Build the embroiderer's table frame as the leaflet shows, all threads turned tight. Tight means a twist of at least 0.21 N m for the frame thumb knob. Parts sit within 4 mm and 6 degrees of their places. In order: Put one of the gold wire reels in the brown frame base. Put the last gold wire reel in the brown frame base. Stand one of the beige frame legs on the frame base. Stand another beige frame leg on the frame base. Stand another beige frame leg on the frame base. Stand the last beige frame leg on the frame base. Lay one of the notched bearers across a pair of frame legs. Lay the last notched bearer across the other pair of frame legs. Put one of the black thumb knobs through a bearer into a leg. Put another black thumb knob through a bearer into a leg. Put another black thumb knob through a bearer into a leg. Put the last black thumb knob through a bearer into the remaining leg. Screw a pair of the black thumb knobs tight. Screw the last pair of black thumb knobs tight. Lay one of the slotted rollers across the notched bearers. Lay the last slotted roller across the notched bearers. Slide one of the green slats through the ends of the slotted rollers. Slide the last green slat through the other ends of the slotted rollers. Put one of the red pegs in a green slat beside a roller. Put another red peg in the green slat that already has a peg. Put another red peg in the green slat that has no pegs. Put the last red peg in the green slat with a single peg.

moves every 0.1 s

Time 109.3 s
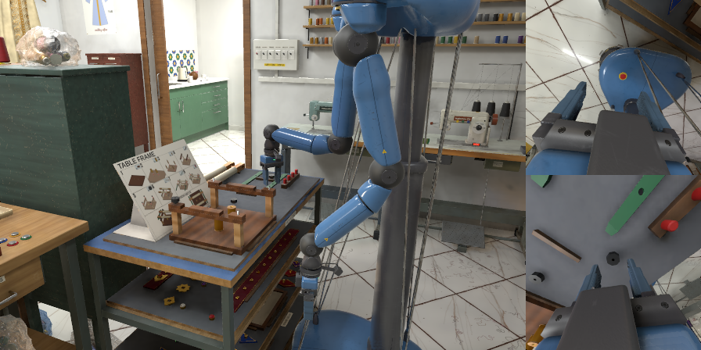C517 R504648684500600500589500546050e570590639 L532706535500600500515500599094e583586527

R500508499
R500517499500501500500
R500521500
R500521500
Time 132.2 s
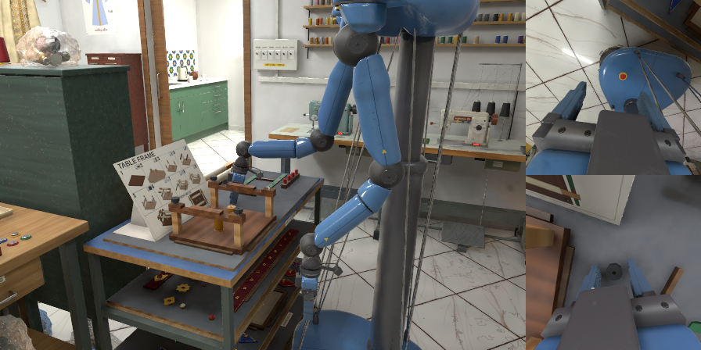C517 R462659657476597498492500600051e552588642 L532706535500600500515500599094e583586527

R500501500
R500500500
R500500500500500500460
R500500500500500500460
R500500500500500500460
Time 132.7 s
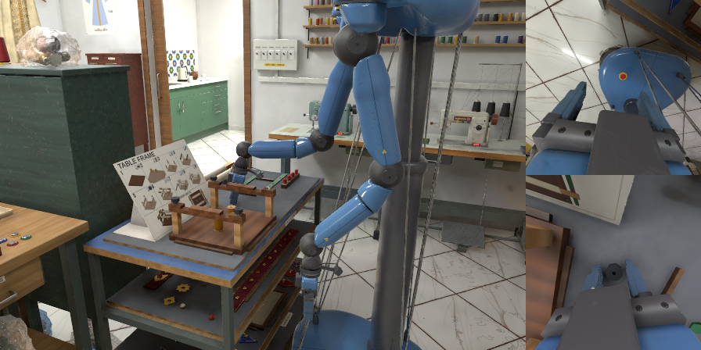C517 R462660657476597498492500600037e552588642 L532706535500600500515500599094e583586527

R500500500500500500460
R500500500500500500471
hold
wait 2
R501488499
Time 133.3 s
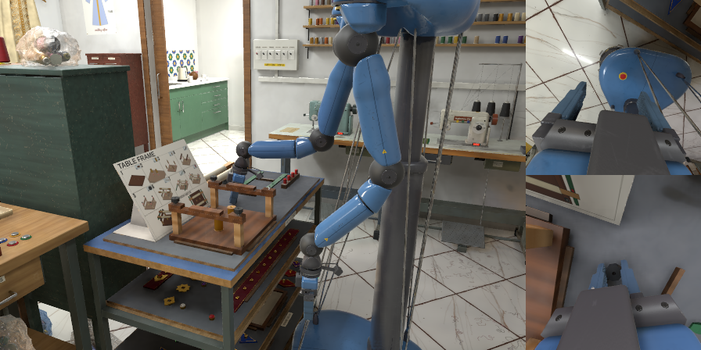C517 R462660657476597498492500600028e552588642 L532706535500600500515500599094e583586527

R502476497500499500500
R508468489500497500500
R516464479500495500500
R523462470500493500500
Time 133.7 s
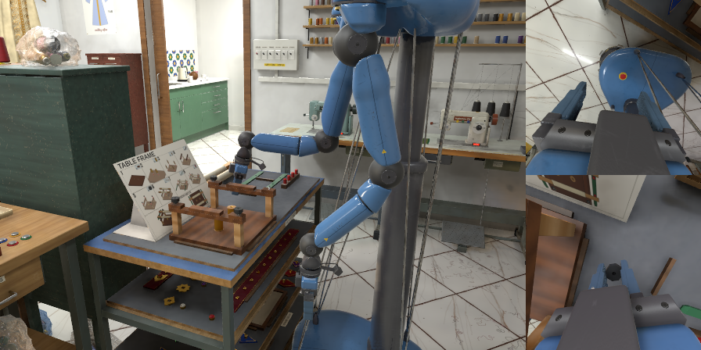C517 R465646652476597497488500599028e558589640 L532706535500600500515500599094e583586527

R526462465500491499500
R528462462500490499500
R529463461499490499500
R530465461499490499500
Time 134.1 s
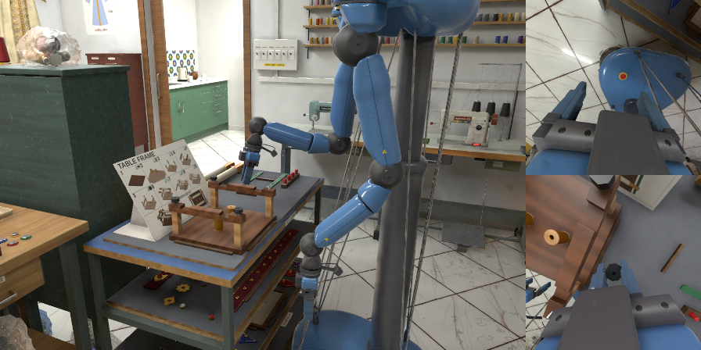C517 R476631638477597495475499597028e569590638 L532706535500600500515500599094e583586527

R530466461500490500500
R529468461500490500500
R528472463499491500500
R525479467499492499500
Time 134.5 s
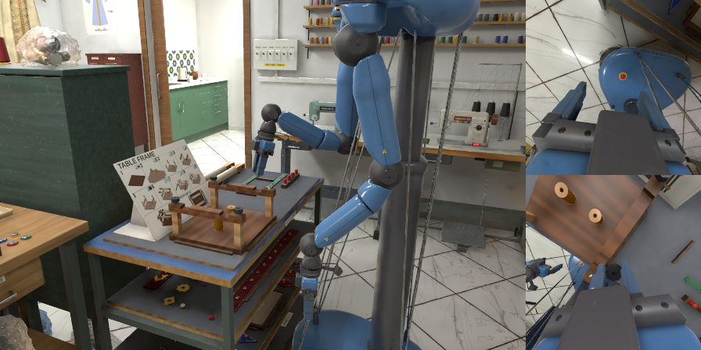C517 R489616621478597492461499592028e576590638 L532706535500600500515500599094e583586527

R521487471499493499500
R516498477499494500500
R512508484500495500500
R507511491
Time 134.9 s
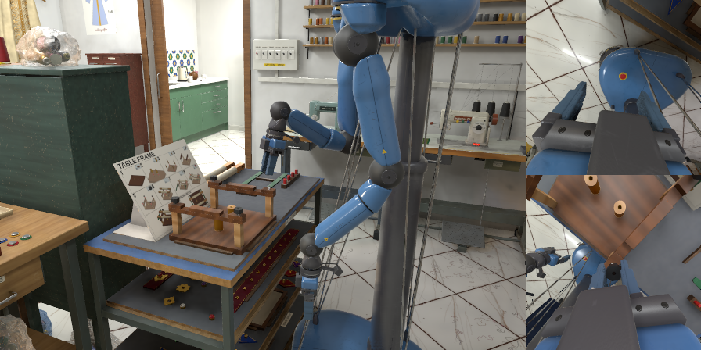C517 R497613610479597489452499588028e579590640 L532706535500600500515500599094e583586527

R503510497
R501506499499500500500
R500503500
hold
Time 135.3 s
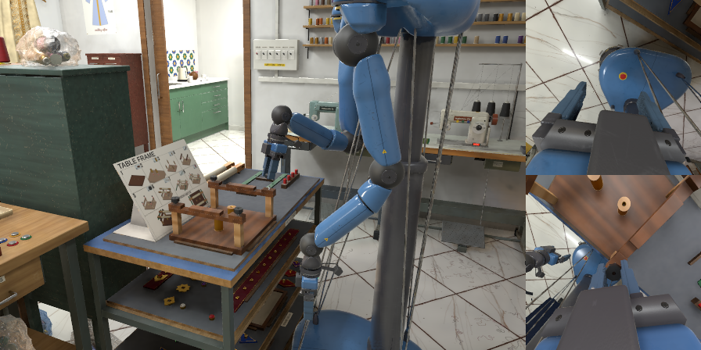C517 R499616608479597488451500587028e581589641 L532706535500600500515500599094e583586527

hold
hold
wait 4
R501506500
R501511501
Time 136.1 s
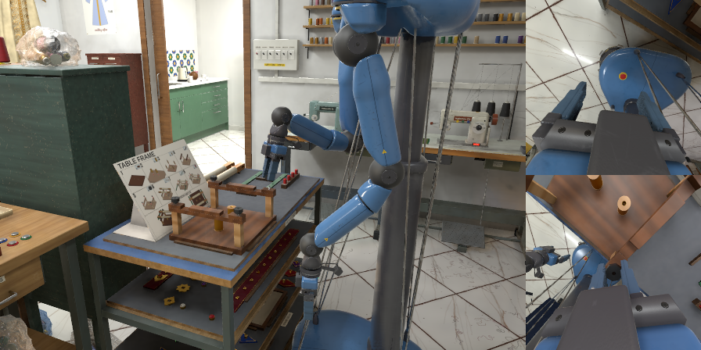C517 R499618608479597488451500587028e581589641 L532706535500600500515500599094e583586527

R502511501
R502510501
R501508501
R500506500
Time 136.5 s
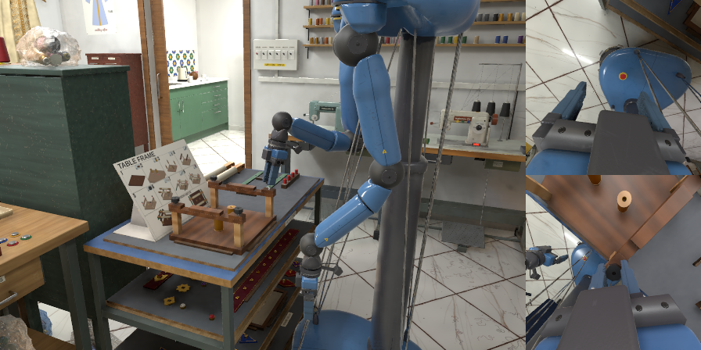C517 R499623609479597488451500587028e583589642 L532706535500600500515500599094e583586527

R500505500
R500506500
R500507500
R500507500
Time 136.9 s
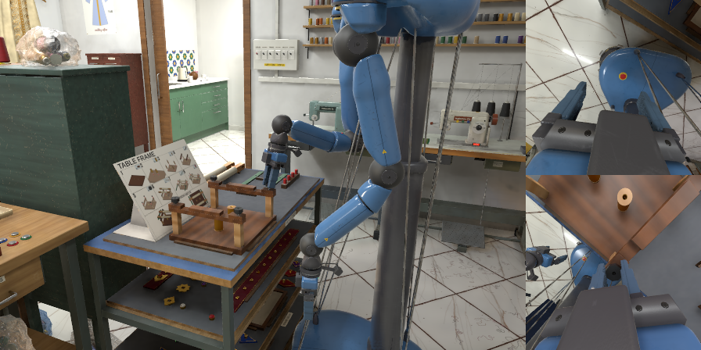C517 R499626609479597488451500587028e584589642 L532706535500600500515500599094e583586527

hold
hold
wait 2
R500501500500500500515 L500487500
R501499500 L500473500
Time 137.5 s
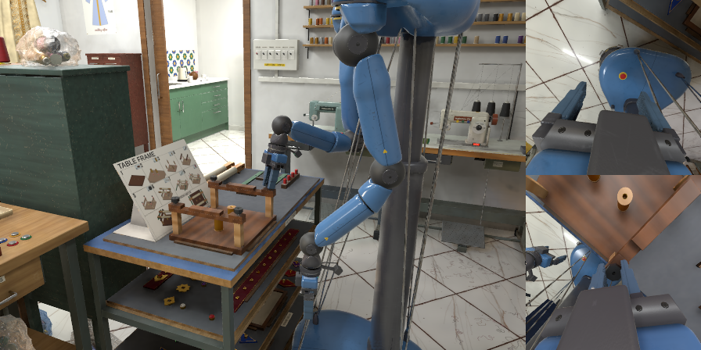C517 R499626609479597488451500587028e584589642 L532704535500600500515500599094e584585527

R502489501 L500460500500499501500
R501478502500498501500 L500447501500497502500
R493476504502491503500 L499437501501495503500
R484479507504484506500 L498431501501493504500
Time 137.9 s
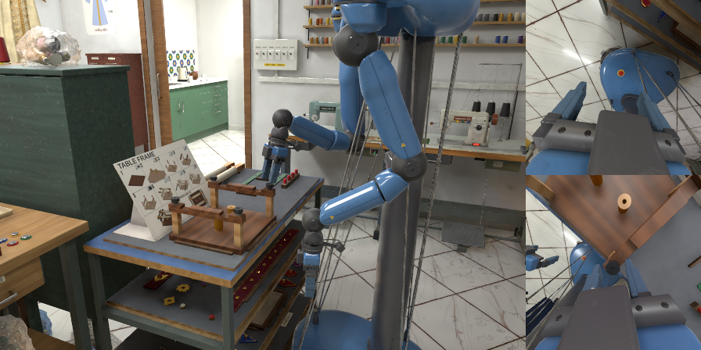C517 R499619610478597488446498584043e583589641 L532681535497600501511500599094e599578525

R474485511506476507500 L494429503502488505500
R467491513508469508500 L489429505503483507491
R464495515510467507500 L483434508505478508500
R465497515512467506497 L477440511507474509484
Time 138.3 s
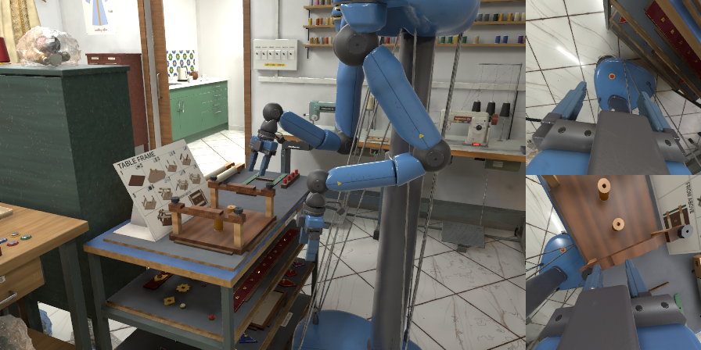C517 R485614616472595488417482552043e573590638 L527651537486599503487495599094e611570521

R466499514513466504500 L471448512509470509500
R466500514513466502500 L466456513510468508482
R466500515512466501500 L461463515511467505500
R466500515512466499496 L458468516512467503494
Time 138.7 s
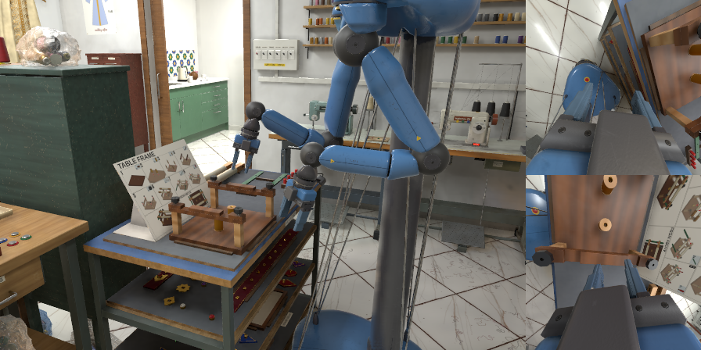C517 R470614622474596492404474500040e558589636 L513630543473596508444478580072e606573517

R467501515512466496500 L455473517512468502500
R468502515511466495500 L453477517512468501495
R469503514509466493500 L451480517512467499500
R470504513508467491500 L450482518512467496494
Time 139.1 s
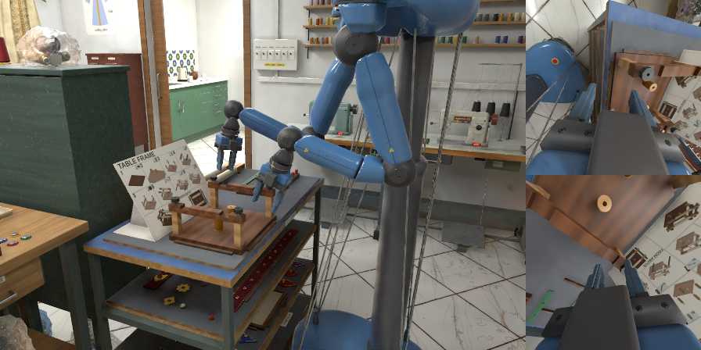C517 R455615629485599496416486447039e539584636 L492620550467594510414466538061e585584522

R474506512506471491500 L448483518511468495500
R479508510504477491500 L445485518510468494494
R487509506502485494500 L443487519509467492500
R494508503501492497500 L442489520508467491493
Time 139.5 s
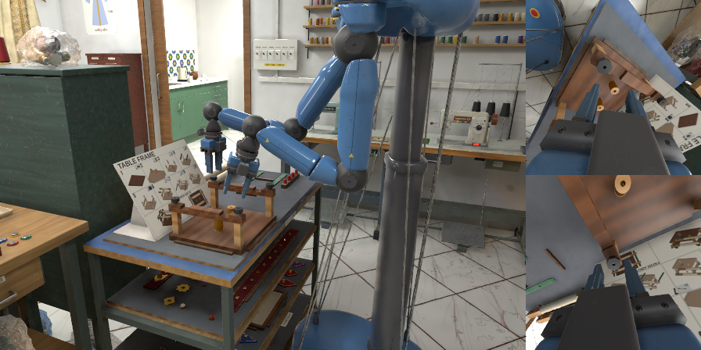C517 R446618633499600500439499421039e525577636 L468613558472596509405474486049e554590532

R499505501 L440490520506467490500
R500502500500499500500 L439492520504468489496
L440495519502470489500
L443498518501473489500
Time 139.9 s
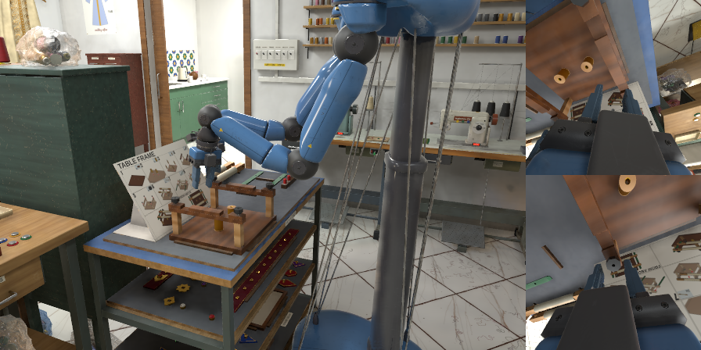C517 R445620633500600500442501419039e524576636 L444611566484599505417489445038e520582542

L451502515500478491500
L459507512499483493500
L471513509499488495500
R501499500 L481516505499493497500
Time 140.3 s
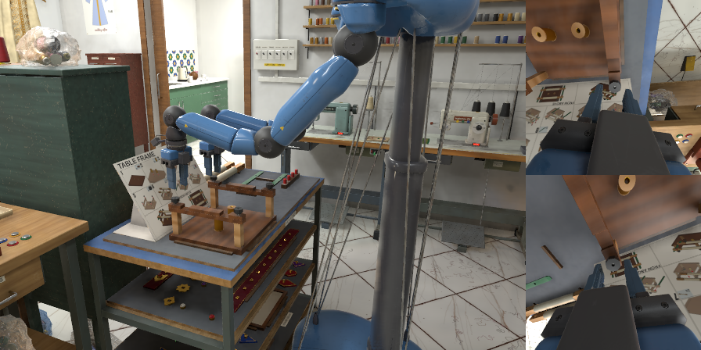C517 R445620633500600500442500419039e524576636 L422613573499600501439500421038e498567549

L491516502499497499500
L498512501500499500500
L501507500
L500503500
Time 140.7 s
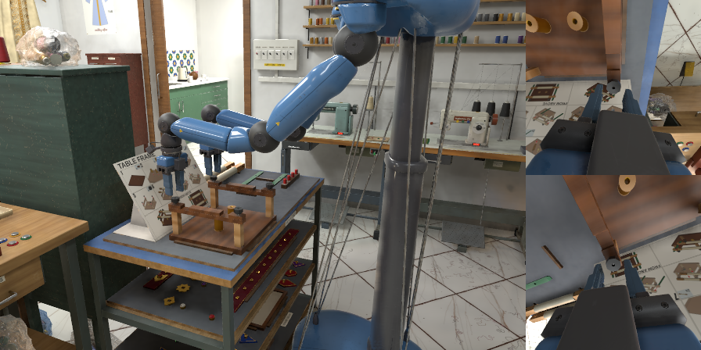C517 R445620633500600500442500419039e524576636 L420618573500600500442500419038e496565550

L500502500
hold
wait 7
L501499500
hold
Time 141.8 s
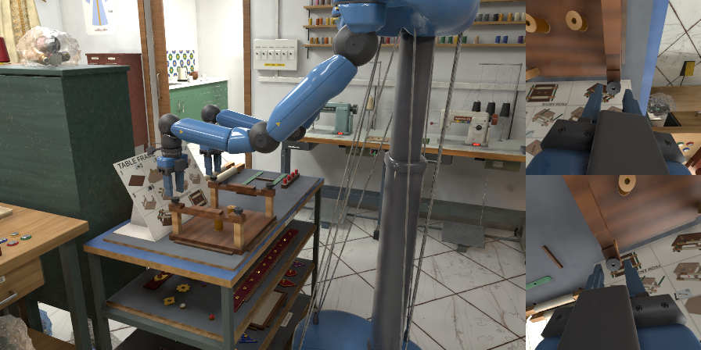C517 R445620633500600500442500419039e524576636 L420619573500600500441500419038e496565550

hold
hold
R500507500 L500508500500499500500
R500515501 L501516500
R500516501 L501517499
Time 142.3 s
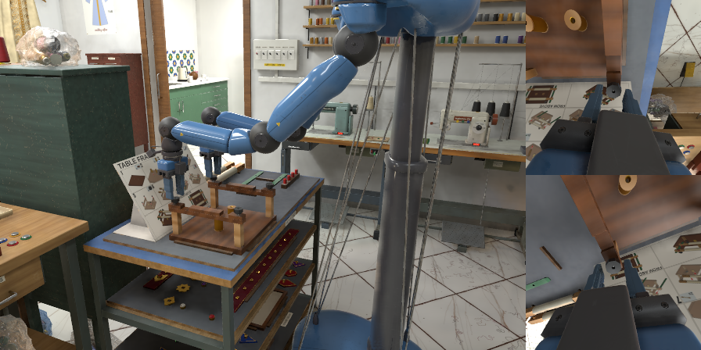C517 R445623633500600500442500419039e524576636 L420623573500600500442500418038e496565550

R500512500500500500461 L500513500500500500462
R500507500 L500507500
hold
R501499500
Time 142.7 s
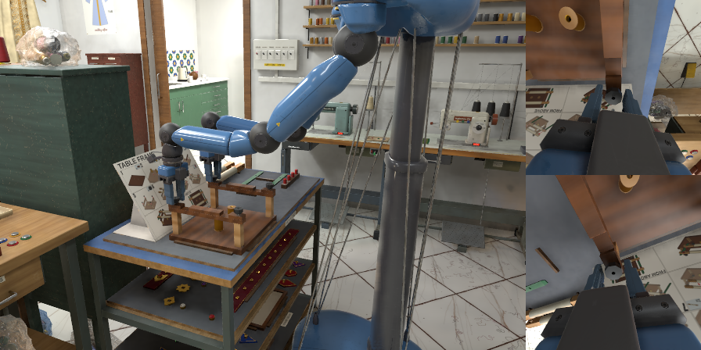C517 R445627633500600500442501419039e524576636 L420627573500600500442500418038e496565550

hold
hold
R500500500500503501500 L500500500500504500500
R500500500500523501500 L500501500500524500500
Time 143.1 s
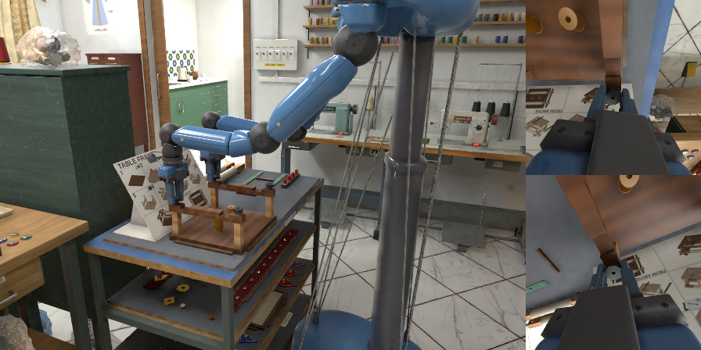C517 R445627633500600500440500420028e525577636 L420627573500600500440500420028e496565550

R500501500500544500500 L500501500500546500500
R500501500500552500500 L500502500500556500500
R500501500500554500500 L500502500500558500500
R500501500500554500500 L500502500500558501500
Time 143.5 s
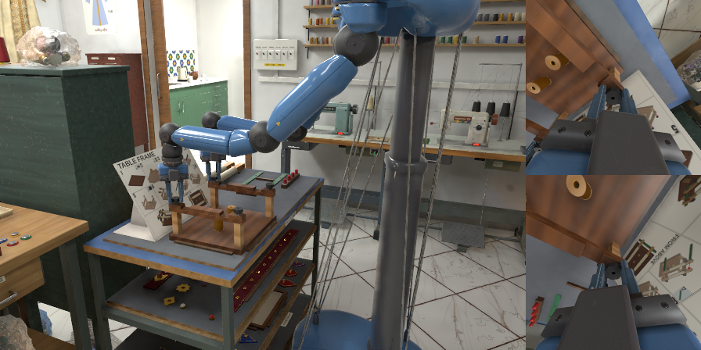C517 R445627633500600500402500481028e525577636 L420627573500600500401500486028e496565550

R500501500500554500500 L500501500500557501500
R499501500500554500500 L500501500500557500500
R499501500500554500500 L500501500500558500500
R500501500500554501500 L500501500500558500500
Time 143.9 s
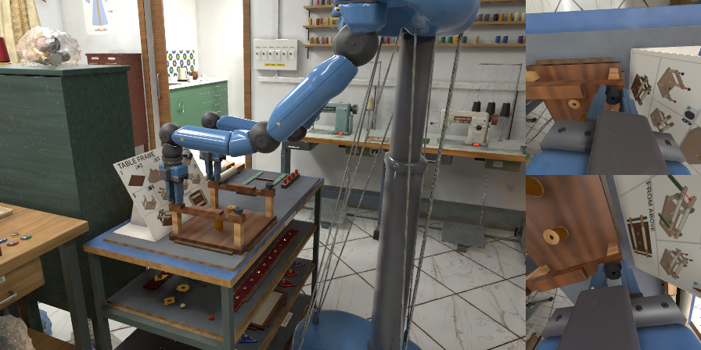C517 R445627633501600500420501560028e524576636 L420627573500600500426500568028e496565550

R500501500500554501500 L500501500500557500500
R499501500500555500500 L500501500500557500500
R499501500500554500500 L500501501500558500500
R500501500500554500500 L500501501500558500500
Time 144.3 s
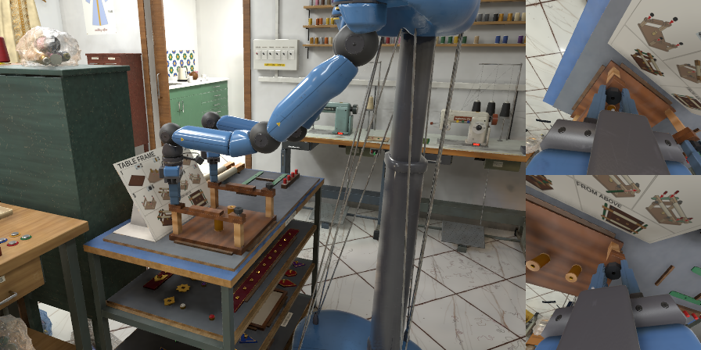C517 R445627633500600500491500600028e525577636 L420627573500600500506500600028e496565550

R500501500501554500500 L500501500500558500500
R500501501501554500500 L500501500500558500500
R500501501500554500500 L500501500500557500500
R500501501500554500500 L500501500500557499500
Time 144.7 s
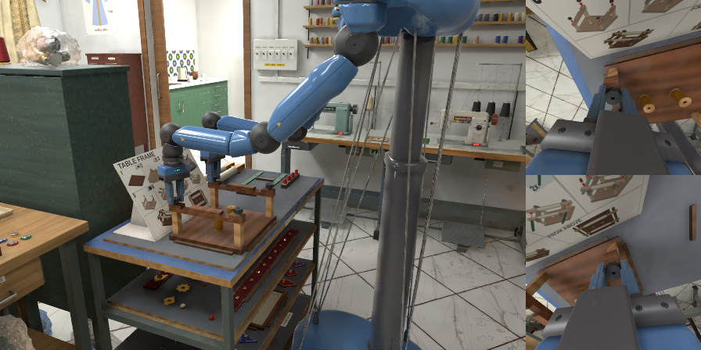C517 R445627633500600499567500574028e525577636 L420627573499600500581501559028e496565550

R500501501501554500500 L500501500500558499500
R500501500501554500500 L500501500500558500500
R500501500500554500500 L501501500500557500500
R500501501500554500500 L501501500500557500500
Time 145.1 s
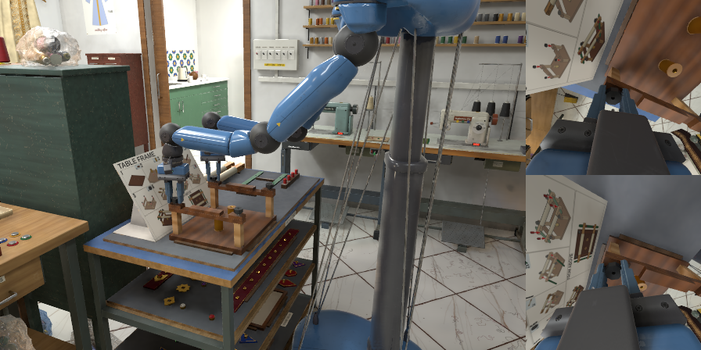C517 R445627633500600500599500510028e525577636 L420627573500600500599500485028e496565550

R500501501500555499500 L500501500500558500500
R500501500500555499500 L500501500500558499500
R500501500500554500500 L500501500499557500500
R501501500500554500500 L500501500499557500500
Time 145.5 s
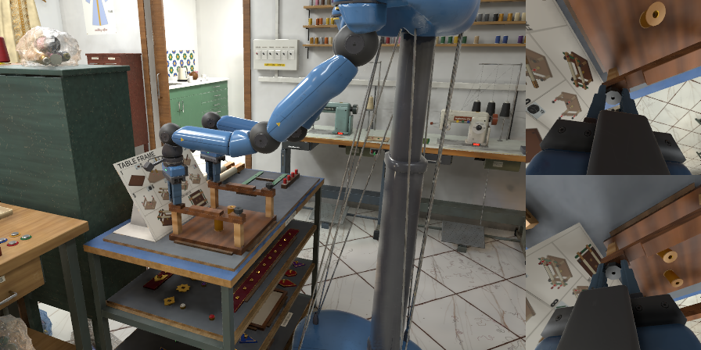C517 R445627633500600500567500426028e525577636 L420627573500600500542500409028e496565550

R501501500500550500500 L500501500500554500500
R500501500500531500500 L500501500500533500500
R500501500500511499500 L500501500500511500500
hold
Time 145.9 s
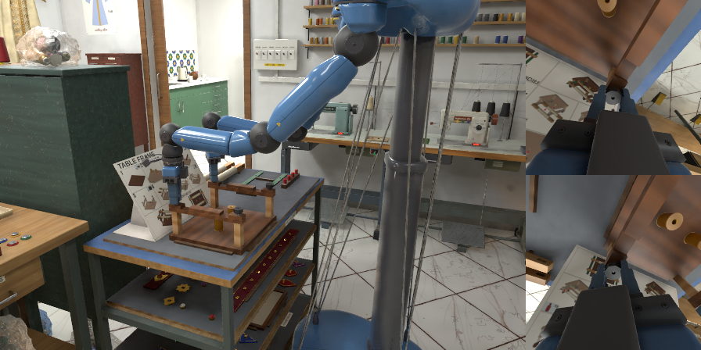C517 R445627633500600500525500403028e525577636 L420627573500600500492500400028e496565550

hold
R500501500500499500510 L500501500500500500510
hold
hold
hold
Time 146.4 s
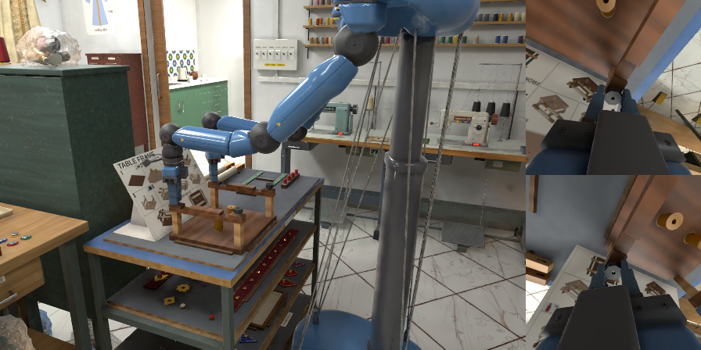C517 R445627633500600500524500403033e525577636 L420627573500600500490500400037e496565549

hold
hold
R501499500500496500500 L500499500500495500500
R501498500500477500500 L501498500500476500500
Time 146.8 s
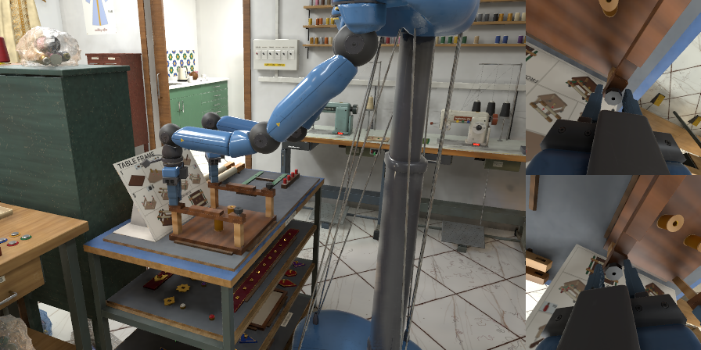C517 R445627633500600500532500405038e525577636 L420627573500600500499500400038e496565550

R500497500500456500500 L501497500500456500500
R500498500500447500500 L500498500500447500500
R500499500500445500500 L500499500500445500500
R500500500500445500500 L500500500500445500500
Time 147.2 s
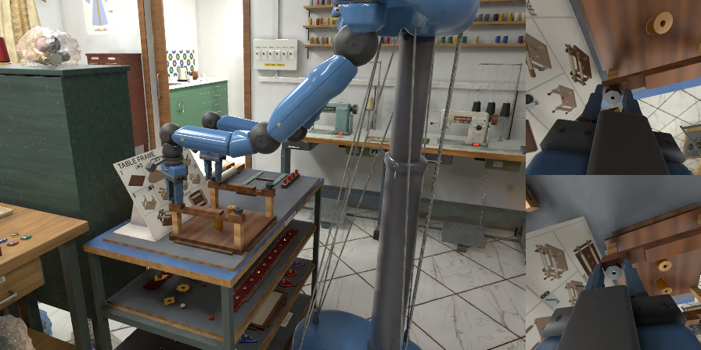C517 R445627633500600500590500457038e525577636 L420627573500600500571500430038e496565549

R500500500500445500500 L500500500500445500500
R500500500500445500500 L500499500500446500500
R501500500500445500500 L500499500500445500500
R501499500500446500500 L500500500500445500500
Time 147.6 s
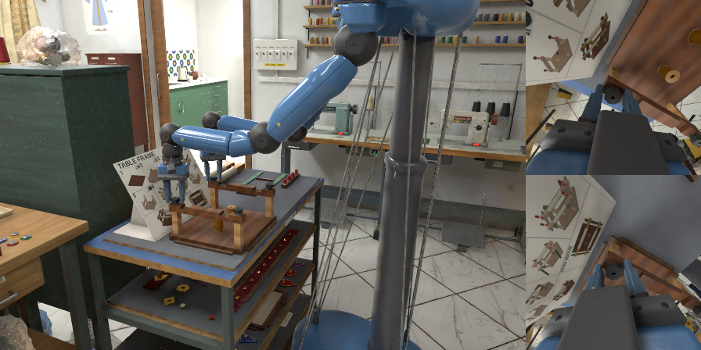C517 R445627633500600500592500539038e525577636 L420627573500600500600500507038e496565550

R500499500500445500500 L500500500500445500500
R500500500500445500500 L500500500500445500500
R500500500500445500500 L501500500501445500500
R500500499500445500500 L501499500501446500500
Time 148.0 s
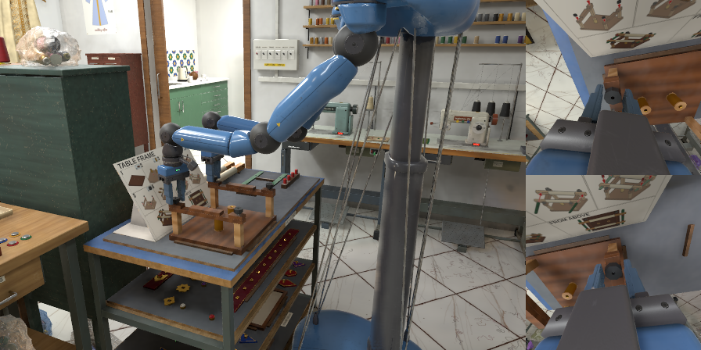C517 R445627633500600500531501595038e525577636 L420627573500600500561500579038e496565550

R500500499501445500500 L500499500500446500500
R500500500501445500500 L500500500500445500500
R501499500500446500500 L500500500500445500500
R500499500500446500500 L500500500500445500500
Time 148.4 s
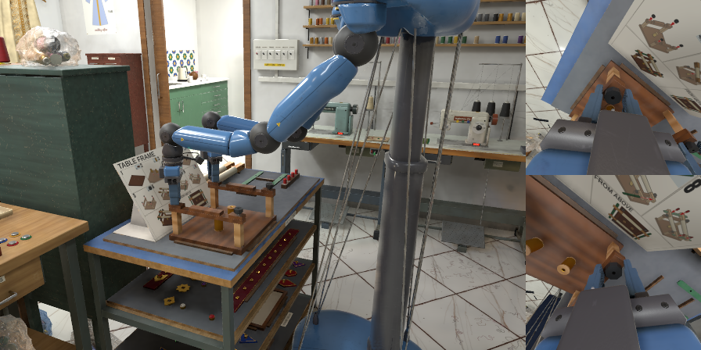C517 R445627633500600500450500587038e525577636 L420627573500600500481500598038e496565550

R500500500500445500500 L500499500501445500500
R500500500500445500500 L501500500501445500500
R501500500500445500500 L501500499500445500500
R501499500500445500500 L500499500500445500500
